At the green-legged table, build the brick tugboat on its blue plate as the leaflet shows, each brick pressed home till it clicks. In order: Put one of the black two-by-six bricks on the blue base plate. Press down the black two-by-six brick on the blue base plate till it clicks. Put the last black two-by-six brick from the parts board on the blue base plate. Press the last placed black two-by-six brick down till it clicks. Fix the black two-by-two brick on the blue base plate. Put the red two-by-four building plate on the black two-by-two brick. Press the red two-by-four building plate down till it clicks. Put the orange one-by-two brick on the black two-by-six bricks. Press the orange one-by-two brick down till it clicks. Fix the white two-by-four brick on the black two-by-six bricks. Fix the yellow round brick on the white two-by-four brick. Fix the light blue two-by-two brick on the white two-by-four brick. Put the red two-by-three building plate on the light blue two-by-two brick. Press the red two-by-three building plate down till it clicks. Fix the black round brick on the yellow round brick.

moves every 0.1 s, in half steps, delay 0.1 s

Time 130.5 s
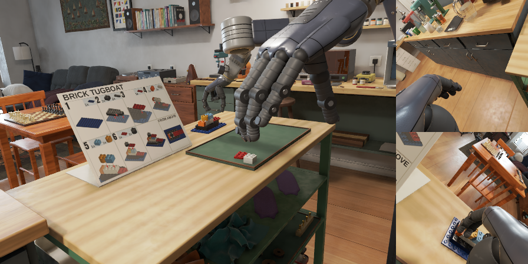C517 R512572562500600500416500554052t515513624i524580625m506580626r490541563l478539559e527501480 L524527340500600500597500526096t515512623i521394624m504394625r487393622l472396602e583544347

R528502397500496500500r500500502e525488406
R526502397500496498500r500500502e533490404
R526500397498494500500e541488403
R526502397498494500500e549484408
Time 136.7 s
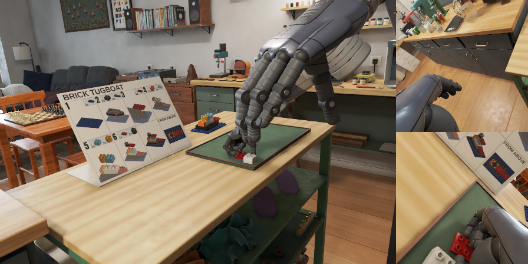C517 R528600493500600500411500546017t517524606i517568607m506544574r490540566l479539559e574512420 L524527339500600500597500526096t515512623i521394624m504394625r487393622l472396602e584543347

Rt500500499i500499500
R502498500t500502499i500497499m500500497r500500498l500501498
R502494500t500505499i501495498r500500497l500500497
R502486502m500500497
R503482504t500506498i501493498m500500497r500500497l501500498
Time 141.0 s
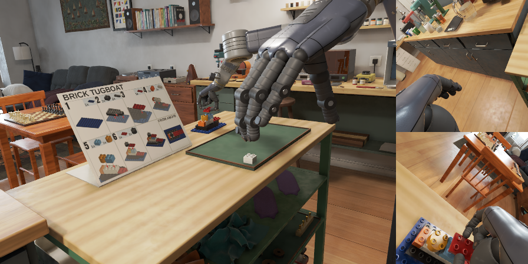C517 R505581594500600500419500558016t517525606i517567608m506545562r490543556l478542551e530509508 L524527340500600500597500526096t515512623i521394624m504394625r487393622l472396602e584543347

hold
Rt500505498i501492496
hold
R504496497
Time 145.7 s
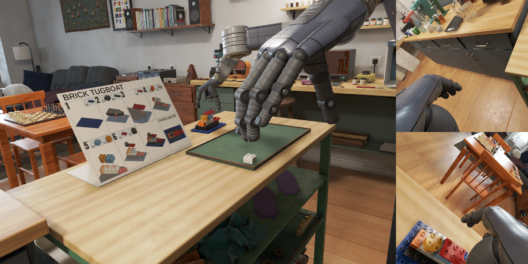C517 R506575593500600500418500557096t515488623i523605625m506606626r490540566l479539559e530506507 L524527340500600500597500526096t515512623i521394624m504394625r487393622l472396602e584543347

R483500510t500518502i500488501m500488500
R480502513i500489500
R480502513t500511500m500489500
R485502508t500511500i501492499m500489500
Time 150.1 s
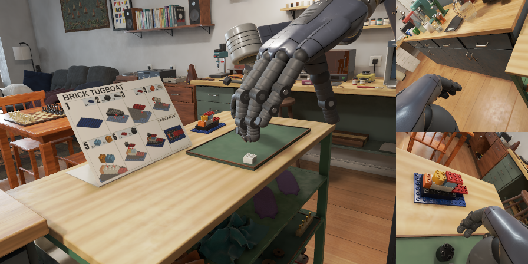C517 R536582563500600500469500595050t515514625i524580625m506580626r490540566l478539559e530507469 L524527340500600500597500526096t515512623i521394624m504394625r487393622l472396602e584543347

R502524502
R500534502e502520502
R500542502500498500500e503524506
R502538502e505528503
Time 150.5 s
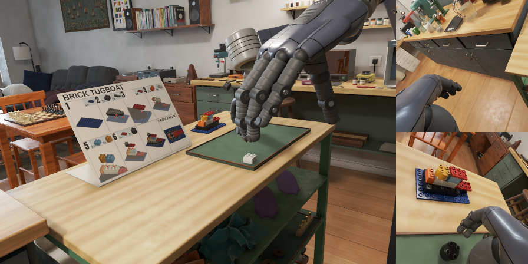C517 R536588563500600500469500595050t515514625i524580625m506580626r490540566l478539559e530510469 L524527340500600500597500526096t515512623i521394624m504394625r487393622l472396602e584543347

R502528500
R500514498
R502504500
hold
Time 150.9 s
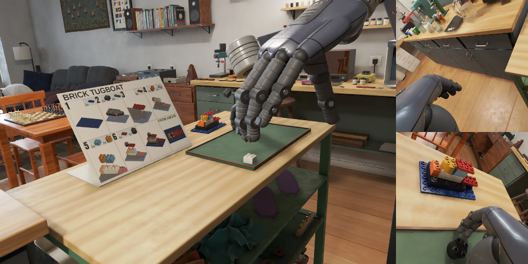C517 R536594563500600500469500595050t515514625i524580625m506580626r490540566l478539559e531515470 L524527340500600500597500526096t515512623i521394624m504394625r487393622l472396602e584543347

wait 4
R500498502
hold
hold
hold
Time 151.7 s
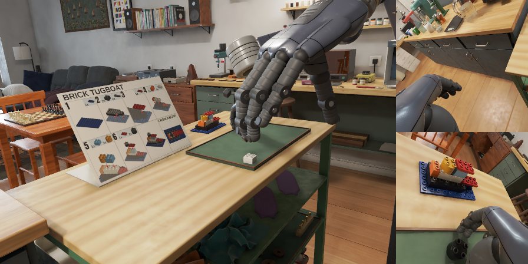C517 R536594563500600500469500595050t515514625i524580625m506580626r490540566l478539559e531515470 L524527340500600500597500526096t515512623i521394624m504394625r487393622l472396602e584543347

Rt500509500i500492500m500491500
Rt500512500i500488500m500487500
Rt500512500i500488500m500487500
Rt500512500i500488500m500487500
Rt500502499i500499500m500498499
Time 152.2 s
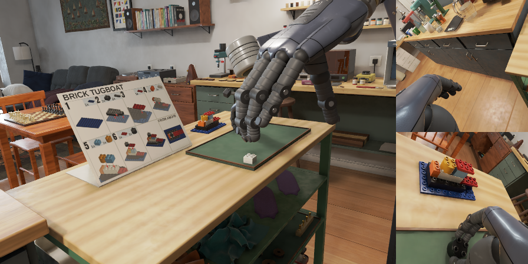C517 R536594563500600500469500595027t515525625i524568626m506568626r490540566l478539559e531515470 L524527340500600500597500526096t515512623i521394624m504394625r487393622l472396602e584543347

Rt501507498i499499499m500497498r500501498l500500499
Rt501513495i499497498m500495496r500500497l501500497
Rt501514496i499495498
R502492500t500514496i499493498m500492497r500500497l501501497
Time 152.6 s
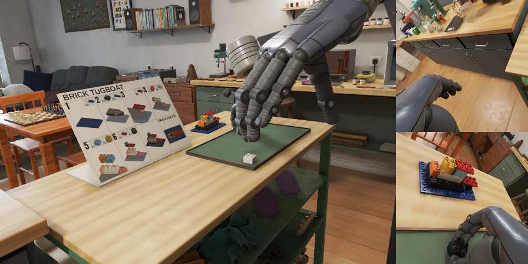C517 R536594563500600500469500595025t516527624i523567625m506567625r490540564l479539557e531515470 L524527340500600500597500526096t515512623i521394624m504394625r487393622l472396602e584543347

R502480500r500500497l501500498
R502466502l500500498
R500452502r500500497l500500498
R497452505
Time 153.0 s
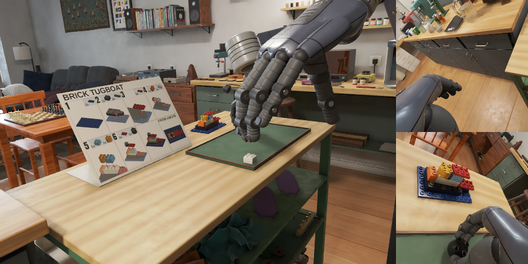C517 R536588564500600500469500595025t515527624i523567625m506567625r491540561l479540555e531512469 L524527340500600500597500526096t515512623i521394624m504394625r487393622l472396602e584543347

R491466507r500500497l500501498
R491482507e495472505
Re497482507
Rr499501499l500501499
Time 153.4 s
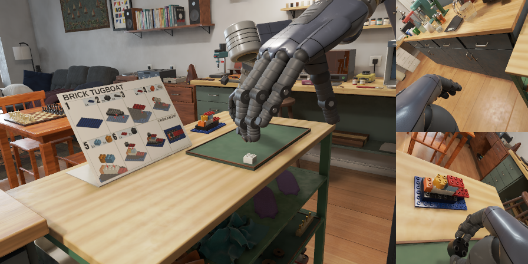C517 R534582565500600500469500595025t515527624i523567625m506567625r491540558l479541552e529505470 L524527340500600500597500526096t515512623i521394624m504394625r487393622l472396602e584543347

hold
hold
Rr500501499l500501499
hold
hold
Rr500502499
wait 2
R502482500
R500462502
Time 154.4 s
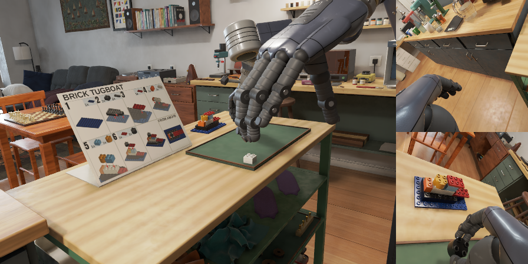C517 R534582565500600500469500595025t515527624i523567625m506567625r490543556l478542551e529505471 L524527340500600500597500526096t515512623i521394624m504394625r487393622l472396602e584543347

R487444510500490500500
R472436518500480500500
R458452528500472500500
R446474534500466500500e492492542
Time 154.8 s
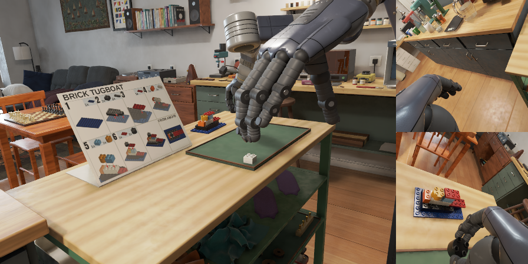C517 R531571567500600500462500592025t515527624i523567625m506567625r490543556l478542551e529498472 L524527339500600500597500526096t515512623i521394624m504394625r487393622l472396602e584543347

R445490536500464500500e493498550
R445498536500464500500e493508551
R444504534500466502500e496510553
R444508534500466502500
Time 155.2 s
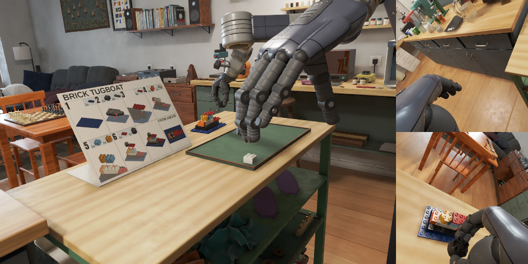C517 R518568574501600500438501579025t515527624i523567625m506567625r490543556l478542551e527498482 L524527340500600500597500526096t515512623i521394624m504394625r487393622l472396602e584543347

R444518534500466502500
R446524534500470502500
R457526526500480500500
R472522518500490500500
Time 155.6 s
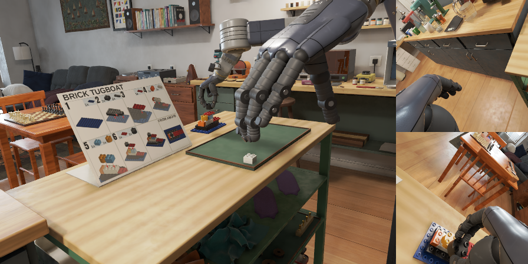C517 R504572583501600500419501559025t515527624i523567625m506567625r490543556l478542551e528503497 L524527340500600500597500526096t515512623i521394624m504394625r487393622l472396602e584543347

R487512508
hold
hold
R504498497500500502500
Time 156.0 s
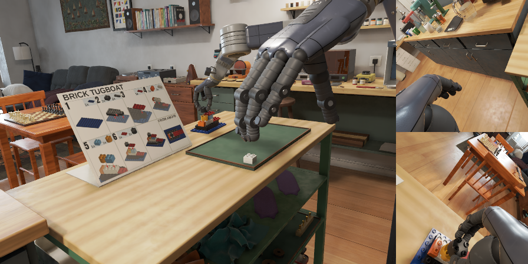C517 R501575585501600500418501557025t515527624i523567625m506567625r490543556l478542551e528504499 L524527340500600500597500526096t515512623i521394624m504394625r487393622l472396602e584543347

hold
hold
R500502502500502500500
R500504502
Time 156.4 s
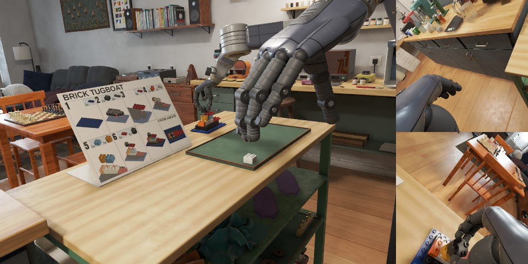C517 R501575585500600500418500557025t515527624i523567625m506567625r490543556l478542551e528504499 L524527340500600500597500526096t515512623i521394624m504394625r487393622l472396602e584543347

R502506502
R502510502
R502512500e501500504
R502510500
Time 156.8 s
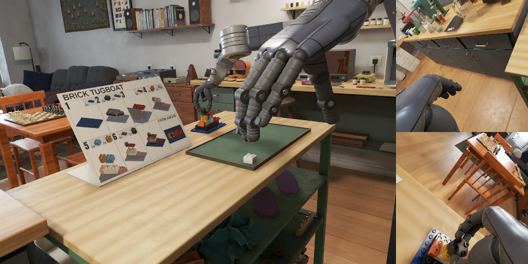C517 R501577585500600500418500557025t515527624i523567625m506567625r490543556l478542551e528506500 L524527340500600500597500526096t515512623i521394624m504394625r487393622l472396602e584543347

R502508500
R504508499
hold
R504502501
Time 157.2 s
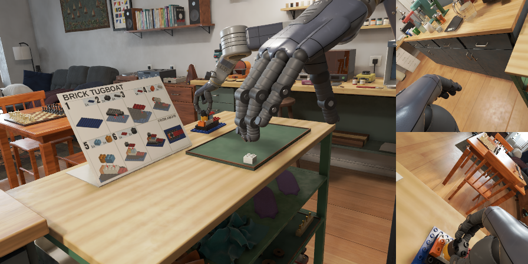C517 R500579585500600500418500557025t515527624i523567625m506567625r490543556l478542551e528506500 L524527340500600500597500526096t515512623i521394624m504394625r487393622l472396602e584543347

hold
hold
R504500499
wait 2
R504506499t502517496i499491498m499490497
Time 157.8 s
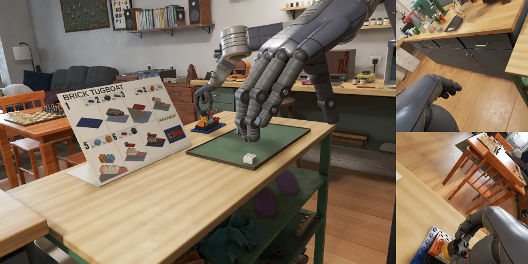C517 R501579586500600500418500557025t515527624i523567625m506567625r490543556l478542551e528506500 L524527340500600500597500526096t515512623i521394624m504394625r487393622l472396602e584543347

R504510499t503526491i499486496m499485494r500500501l500499501
R504514499t503530489i498485496m499483494l500499500
R502520500t503531489
R502524500r499500499
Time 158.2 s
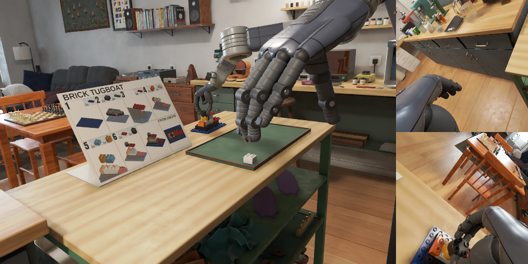C517 R501580585500600500418500557023t515528624i524566625m506567625r490543556l478542551e528507501 L524527339500600500597500526096t515512623i521394624m504394625r487393622l472396602e584543347

R504526499t504531488m500485494
R504528499
R504526501
R502518502
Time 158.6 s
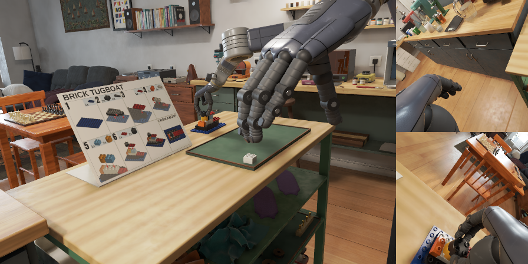C517 R501580585499600501418499557023t515528624i523566625m506566625r489543556l478541551e529508501 L525527339500600500597500526096t515512623i521394624m504394625r487393622l472396602e584543347

R502510502
R504506499
R504504499
hold
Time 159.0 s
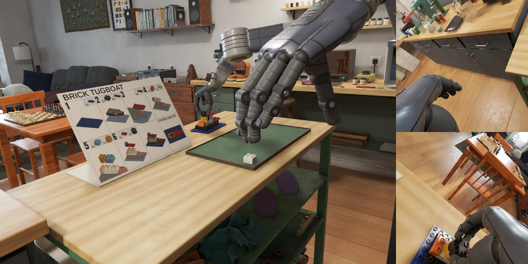C517 R501580585500600500418500557023t515528624i523566625m506566625r489543556l478541551e528508500 L524527339500600500597500526096t515512623i521394624m504394625r487393622l472396602e584543347

R504504499
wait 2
R502502500t501516495i499492498m500492497
R502500500t500501500i500499500m500499500
Rt500499500i500502500m500501500
R504496499t500498500i500503500m500503500
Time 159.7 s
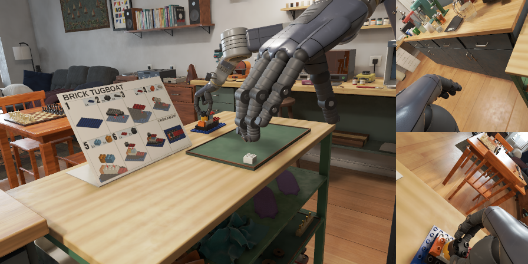C517 R501580586500600500418500557026t515526624i524567625m506567625r489543556l478541551e528508500 L524527340500600500597500526096t515512623i521394624m504394625r487393622l472396602e584543347

R504482499t500497500i500504500m500504500e498484500
R502462500t500492500i500508500m500508500r500499502l500500501
R499438496t500485500i500515500m500515500r501497503l501497503
R495418491t500484500i500515500m500515500r500498506l501498505
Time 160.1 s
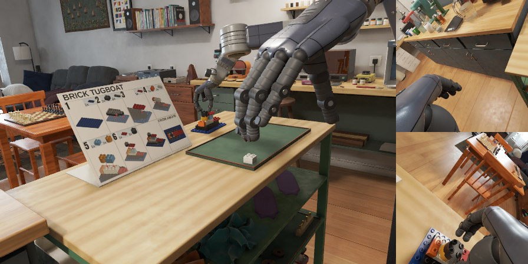C517 R501575586500600500418500557038t515521624i524574625m506574625r490542557l478541551e528505500 L524527340500600500597500526096t515512623i521394624m504394625r487393622l472396602e584543347

R484412476r500499504l501499503e495452468 Le500498500
R474416461r500500503l501500502e496454458
R462432449r500500502l500501503e498466446
R459456441r500500502e500476445
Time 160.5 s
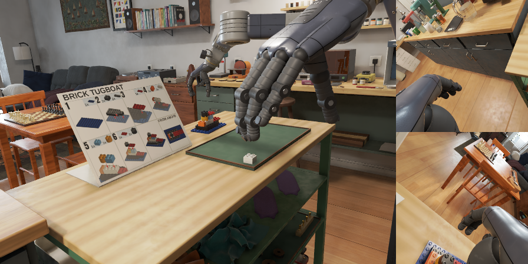C517 R496556579500600500418500557065t515507624i524587625m506587625r490540562l479539556e527495493 L524527340500600500597500526096t515512623i521394624m504394625r487393622l472396602e584543347

R467474450r500500502l500500503
R477484467r500500502
R490494483r500500502
Rr500500502
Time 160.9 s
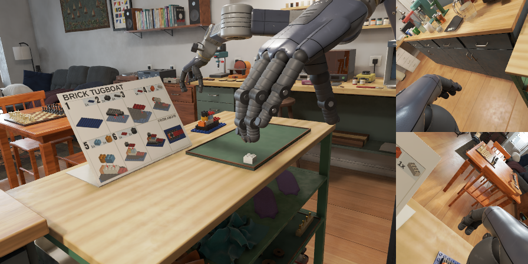C517 R489551570500600500418500557065t515507624i524587625m506587625r490540564l478539559e527492483 L524527339500600500597500526096t515512623i521394624m504394625r487393622l472396602e584543347

hold
hold
hold
hold
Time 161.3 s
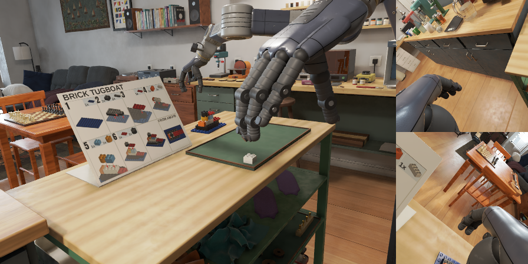C517 R489551570500600500418500557065t515506624i524587625m506587625r490540566l478539559e527492483 L524527340500600500597500526096t515512623i521394624m504394625r487393622l472396602e584543347

R502498500
hold
hold
hold
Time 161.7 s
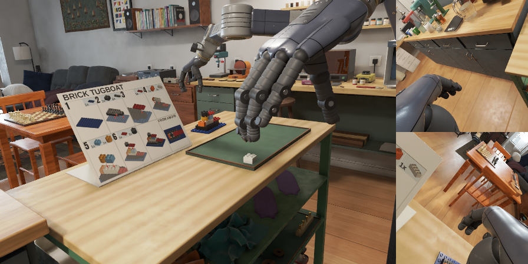C517 R489551570500600500418500557065t515506624i524587625m506587625r490540566l478539559e527492483 L524527340500600500597500526096t515512623i521394624m504394625r487393622l472396602e584543347

hold
hold
hold
hold
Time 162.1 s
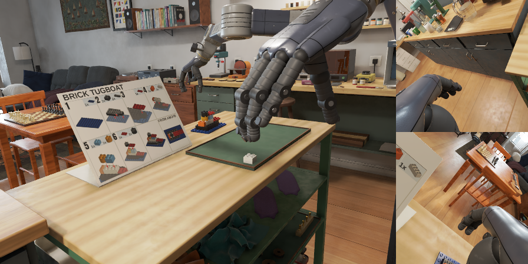C517 R489551570500600500418500557065t515506624i524587625m506587625r490540566l478539559e527492483 L524527340500600500597500526096t515512623i521394624m504394625r487393622l472396602e584543347

done
